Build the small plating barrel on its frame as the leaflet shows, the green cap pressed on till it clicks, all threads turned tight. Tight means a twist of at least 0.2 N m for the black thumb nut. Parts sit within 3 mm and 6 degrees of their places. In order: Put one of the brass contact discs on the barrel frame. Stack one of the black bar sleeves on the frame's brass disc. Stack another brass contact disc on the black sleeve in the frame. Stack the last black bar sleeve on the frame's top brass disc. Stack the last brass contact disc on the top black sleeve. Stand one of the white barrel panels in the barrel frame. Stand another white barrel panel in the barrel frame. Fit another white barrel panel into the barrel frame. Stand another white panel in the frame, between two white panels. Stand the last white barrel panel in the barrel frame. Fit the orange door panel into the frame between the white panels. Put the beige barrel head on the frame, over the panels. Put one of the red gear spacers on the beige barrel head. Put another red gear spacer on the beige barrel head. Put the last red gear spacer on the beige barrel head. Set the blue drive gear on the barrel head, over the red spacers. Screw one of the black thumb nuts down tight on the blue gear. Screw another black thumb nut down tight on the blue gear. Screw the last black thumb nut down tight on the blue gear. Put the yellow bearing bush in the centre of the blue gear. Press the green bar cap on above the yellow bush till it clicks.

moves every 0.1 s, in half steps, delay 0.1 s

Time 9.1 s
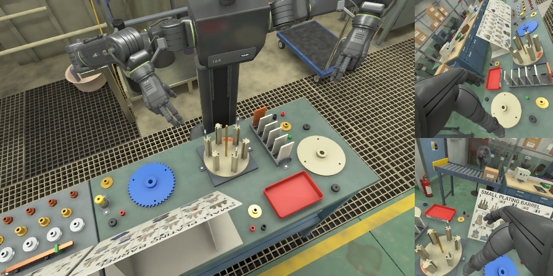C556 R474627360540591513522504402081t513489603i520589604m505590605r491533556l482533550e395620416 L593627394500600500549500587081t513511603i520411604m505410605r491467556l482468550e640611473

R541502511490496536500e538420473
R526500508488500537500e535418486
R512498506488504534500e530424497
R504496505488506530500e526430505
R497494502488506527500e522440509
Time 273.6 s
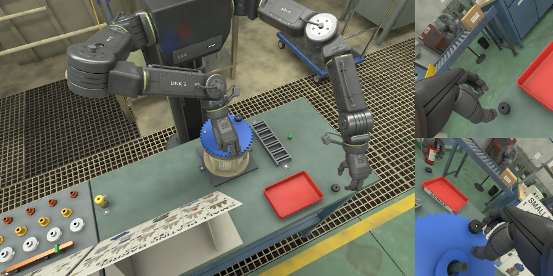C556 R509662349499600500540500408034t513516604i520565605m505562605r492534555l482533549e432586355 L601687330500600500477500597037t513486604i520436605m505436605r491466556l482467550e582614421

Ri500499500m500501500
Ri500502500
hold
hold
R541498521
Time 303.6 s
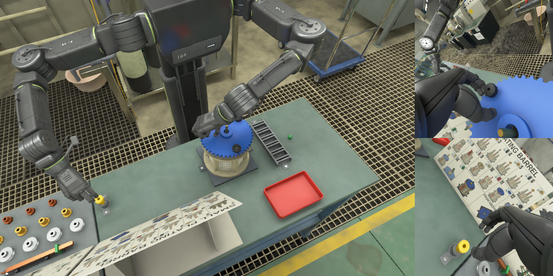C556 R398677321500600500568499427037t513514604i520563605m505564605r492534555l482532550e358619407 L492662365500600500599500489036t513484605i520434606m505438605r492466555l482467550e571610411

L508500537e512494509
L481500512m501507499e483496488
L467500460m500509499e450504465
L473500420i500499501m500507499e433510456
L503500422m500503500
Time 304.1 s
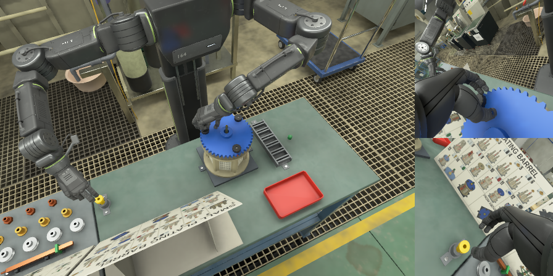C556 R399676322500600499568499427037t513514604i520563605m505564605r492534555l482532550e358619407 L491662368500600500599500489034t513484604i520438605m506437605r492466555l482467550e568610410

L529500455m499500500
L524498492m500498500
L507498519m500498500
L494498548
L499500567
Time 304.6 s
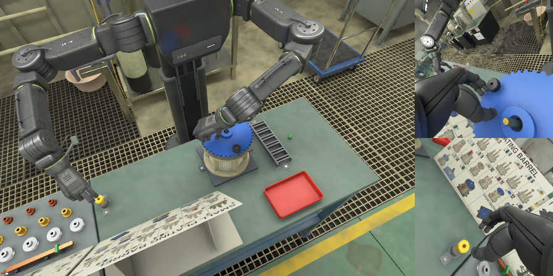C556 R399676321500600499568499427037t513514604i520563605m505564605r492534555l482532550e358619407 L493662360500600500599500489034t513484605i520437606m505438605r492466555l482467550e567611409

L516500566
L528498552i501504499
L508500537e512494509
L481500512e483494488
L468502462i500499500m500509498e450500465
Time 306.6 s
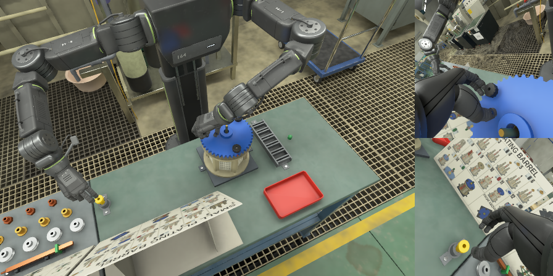C556 R398676321501600500568499427037t513514604i520563605m505564605r492534555l482532550e358619407 L492662365500600499599499488036t513484605i520434605m505438605r492466555l482467550e570610411

L511500537i500504500
L482500516i500501500
L466502466m500508499
L470500422m500507499
L500498422m500502500
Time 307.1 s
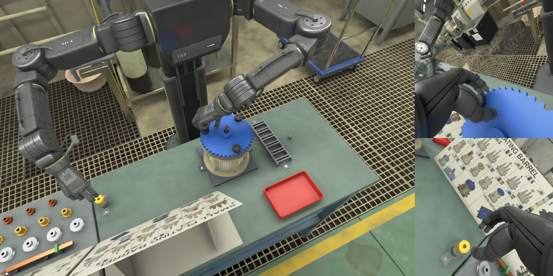C556 R399676322500600500568499427037t513514604i520563605m505564605r492534555l482532550e358619407 L491662368501600499599499488034t513484604i520438605m505437605r492466555l482467550e568610410

L528498451e485506491
L527498489m500498500
L509498515
L496498544
L497500565
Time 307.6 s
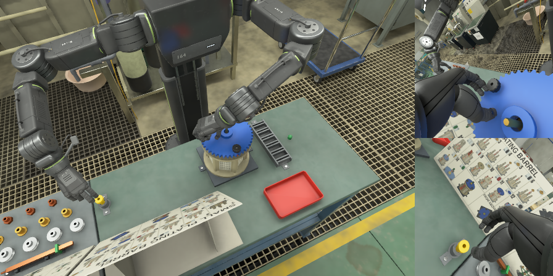C556 R399676321500600499568499427037t513514604i520563605m505564605r492534555l482532550e358619407 L493662360501600500599499488034t513484605i520437605m505438605r492466555l482467550e566611409

L514500567
L528500556i501503500
L509500538i500504500e518496514
L482502516m501507499e490494493
L466502466m500509499e452498467
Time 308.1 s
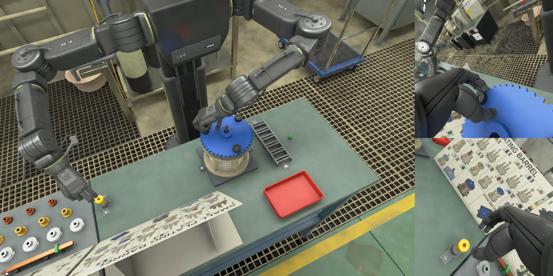C556 R398676322500600499568499427037t513514604i520563605m505564605r492534555l482532550e358619407 L494662371501600499599499488037t513484604i520438605m505432606r492466555l482467550e572610413

L470500422i500499500m500507499
L500498422i500499500m500503500
L528498451m499500500
L527498489m500498500
L508498517
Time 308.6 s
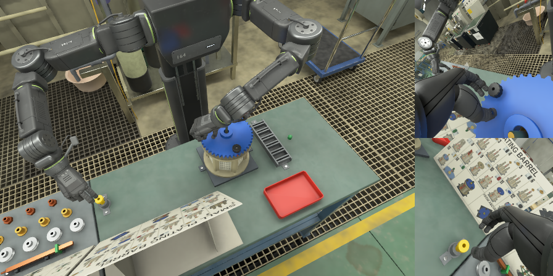C556 R398676321500600500568499427037t513514604i520563605m505564605r492534555l482532550e358619407 L491662360501600500599499488033t513484605i520437605m505440605r492466555l482467550e565611408

L495498546
L497500565e533490520
L513500566e542492528
L527498555i501503500e539492528
L511500537i501504500e517498512
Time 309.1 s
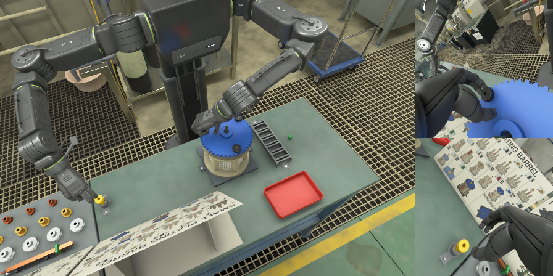C556 R398676321501600500568499427037t513514604i520563605m505564605r492534555l482532550e358619407 L493662368501600499599499488037t513484605i520435606m505434606r492466555l482467550e572610412

L482500516i500502500e490496493
L466500466m500509499e456504469
L470500422m500507499e434510457
L500500422i500499500m500502500
L528500451m500499500
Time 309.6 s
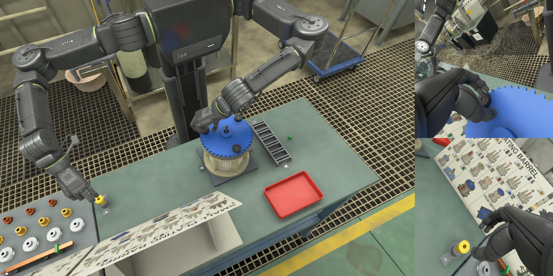C556 R399676322500600500568499427037t513514604i520563605m505564605r492534555l482532550e358619407 L490662366501600499599499488033t513484604i520438606m505439605r492466555l482467550e568610410

L527498489
L508498517
L495498546
L497500565
L513500566e544492527
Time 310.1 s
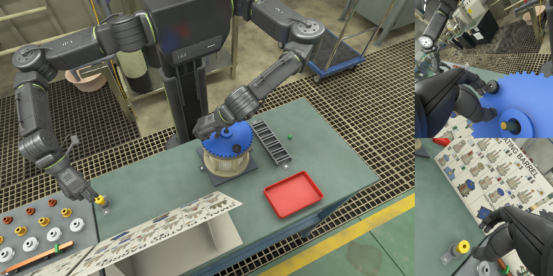C556 R399676322500600500568499427037t513514604i520563605m505564605r492534555l482532550e358619407 L493662362501600499599499488034t513484605i519437606m505438605r492466555l482467550e567611409

L529498554i501503499e539492528
L511498537i500504499e517494512
L482500516m500506499e490494493
L466502466i500500501m500509498
L466500423m500507499
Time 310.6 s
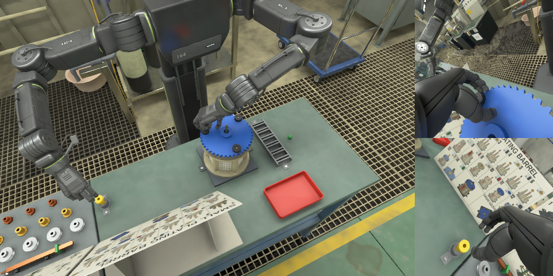C556 R398676322500600499568499427037t513514604i520563605m505564605r492534555l482532550e358619407 L493662371501600499599499488036t513484604i520438605m505433606r492466555l482467550e572609413

L477500422m500502500
L491498452
L499498483i500500499m500498500
hold
hold
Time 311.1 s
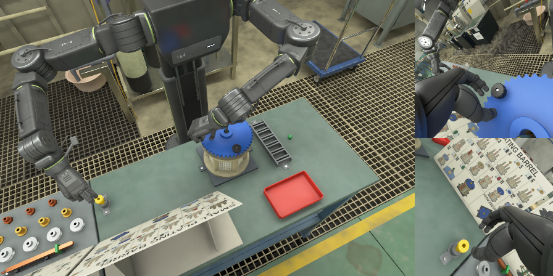C556 R398676321500600500568499427037t513514604i520563605m505564605r492534555l482532550e358619407 L489662360501600500599499488034t513484605i520438606m505439605r492466555l482467550e563611407

hold
hold
hold
L500500503
hold
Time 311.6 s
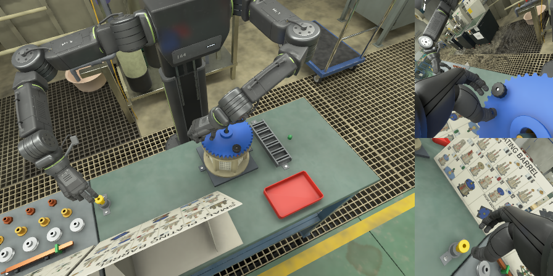C556 R398676321500600500568499427037t513514604i520563605m505564605r492534555l482532550e358619407 L489662359501600499599499488034t513484605i520437605m505437605r492466555l482467550e563611407

hold
L522498503
L541498504500498503500
L531498511
L510498523e516494508
L495498546
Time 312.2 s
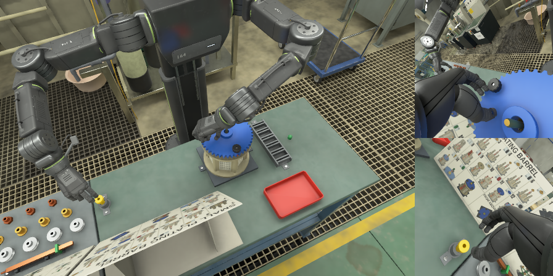C556 R398676321500600500568499427037t513514604i520563605m505564605r492534555l482532550e358619407 L493662360500600499599500489034t513484605i520437605m505437605r492466555l482467550e566612409

L497498565
L514498567
L527498558i501503500
L509498538i501503500m500501500
L483500521i500502500m501507499
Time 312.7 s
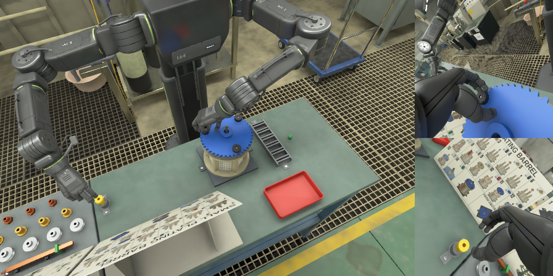C556 R398676322500600500568499427037t513514604i520563605m505564605r492534555l482532550e358620407 L494662370500600499599500489038t513484605i520437605m505431606r492466555l482467550e572610413

L468500492m500509499
L470498468502494499500m500507499
L482498466500462500500i500499500m500502500e484476489
L491498479499424498500m500499500
L501498494499396498500m500498500
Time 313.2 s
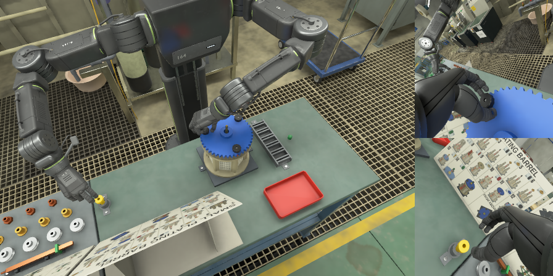C556 R398676321500600500568499427037t513514604i520563605m505564605r492534555l482532550e358619407 L489662366500600500600500498033t513484605i520438605m505440605r492466555l482467550e569610411

L504496502498388501500t499498500i500501500m500501500
L502496506498412504500t499495500i500504500m500505500
L499498506
Lt500495500i500504500m500505500
Lt501500500i500504500m500505500
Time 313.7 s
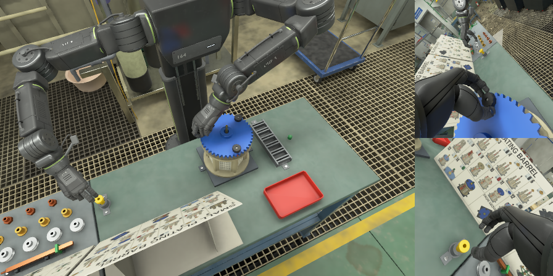C556 R398676322500600500568499427037t513514604i520563605m505564605r492534555l482532550e358619407 L490662366501600499584500554027t512481605i520441605m505443605r492466555l482467550e570593414

Lt501500500i500504500m500505500
Li500504500m500505500
L500500503500526500500i500504500m500505500
L500500503500560500500i500504500m501500500
L500500503500590500500i500505500m500499500
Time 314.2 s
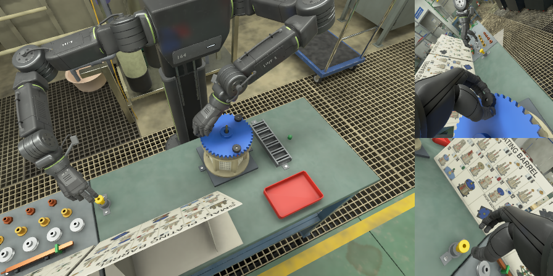C556 R398676322500600500568499427037t513514604i520563605m505564605r492534555l482532550e358619407 L489662366501600499589499546022t513482605i520446605m505449606r492466555l482467550e571595413

L501500504501606502500t501489498i499503499m500505498
L500498507500612503500t502477493i498509496m499511495r500500498l500500498e466584468
L500498507500614503500t503467487i497516493m499516492
L499498508500614503500t501468487i498519493r500500497l501500498e434540460
L500498510501612502500i498520492m499514493l501499498e420508455
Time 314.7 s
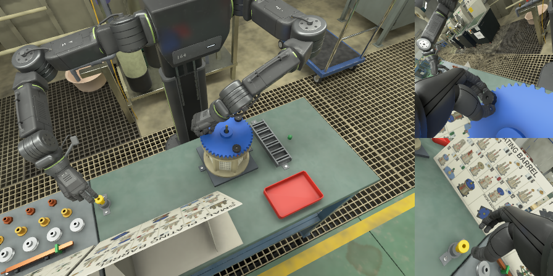C556 R398676321500600500568500427037t513514604i520563605m505564605r492534555l482532550e358619407 L489662365500600499598499483016t513476604i519444605m505452604r492466554l482467548e568609410

L501496512501588502500i498521492r500500498e429486467
L503496510t504472488m499511495r500500498l500500498
Lr500500498l500500498
hold
Lt503470487m500508495r500500498l500500498
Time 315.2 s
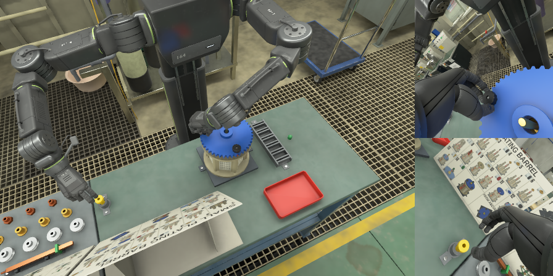C556 R398676321500600500568499427037t513514604i520563605m505564605r492534555l482532550e358619407 L489662366499600500581501441014t513477604i521446605m504455604r492466550l482467545e557609404

hold
Lt502474490i497517494m500507496
L505496509t501489497i499507498m501503499
Lt500501500i500499500m501500500r500500501l500500501e497492500
L506496511t500501500i500499500m500499500
L507496510t500501500i500498500m500498500
Lt500501500i500498500
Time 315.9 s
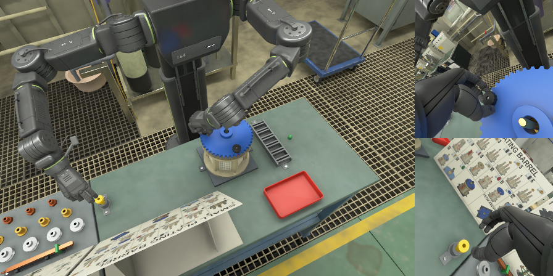C556 R398676321500600500568499427037t513514604i520563605m505564605r492534555l482532550e358619407 L489662366499600500581501441018t513479604i521444606m504454605r492466550l482467544e557608404

L506496508499498498500t500503500i500496500m500495500
L503498508499464498500t500507500i500492500m501484500r500500503l500500501
L503498508499420498500t500505500i499495500m502481499l501501502e555474528
L504498505499380498500t500502500m503485499r500500503l500500504e569448540
L503498500500360500500m501497500r500500503l500500503
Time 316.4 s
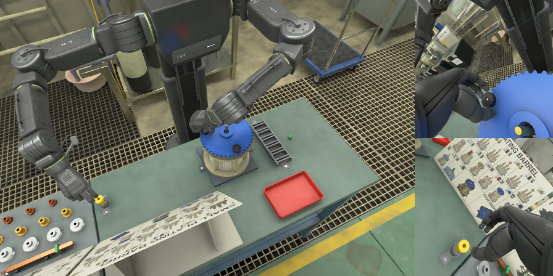C556 R398676322500600499568499427037t513514604i520563605m505564605r492534555l482532550e358618407 L489662367500600499592500460035t513485604i520437606m504437604r492466552l482467546e563605407

L500498500500354503500m500502501l500500502e527374542
L496498501498358504500t500498500i500501500m500501501l500500502
L500496503498386504500t500494500i500506500m500503501
L502496506499428506500t500495500m500505500
L505498506t501500500i500506500
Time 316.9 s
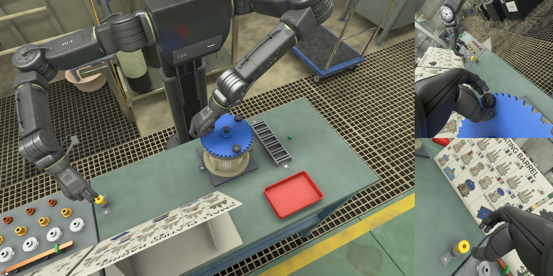C556 R399676321500600500568500427037t513514604i520563605m505564605r492534555l482532550e358619407 L489662366502600499591499542034t512484605i520439606m505436605r492466555l482467550e562582413

Li500506500m500506500
Li500506500m500505500
Li500506500m500505500
L500498503499522498500i500501500m500505500
L500498503499554498500i500501499m500505500
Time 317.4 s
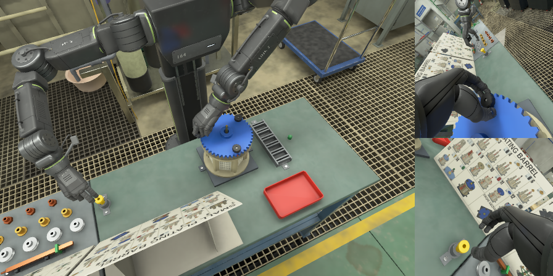C556 R398676321500600500568500427037t513514604i520563605m505564605r492534555l482532550e358619407 L489662366500600500584500555025t513484605i520447606m505445605r492466555l482467550e558574414

L502498503500584500500m500505500
L508500501501602502500m500505500e553668480
L507500502501610502500
L502500503500614503500t501484497i499507498m500507496l500500499e468598464
L499500506500614503500t502472491i498515495m499513493r500500498l500500498e445564462
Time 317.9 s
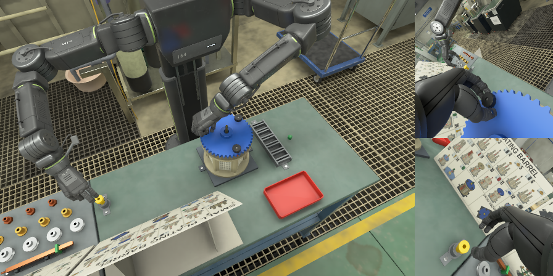C556 R399676321500600500568500427037t513514604i520563605m505564605r492534555l482532550e358619407 L489662366501600499600499501024t513484605i520445606m505449606r492466555l482467550e567603410

L500498507501614502500t503466486i497519493m499516491l501500498
L502496509501594502500i497520492m499514492r500500497l501500498e429520464
L503496508501560502500t501472490i496520493m500513494l501499498
L502498506t502470488i496521492m501513493r500500498
Lt500468486i496523491r499500498l500500498
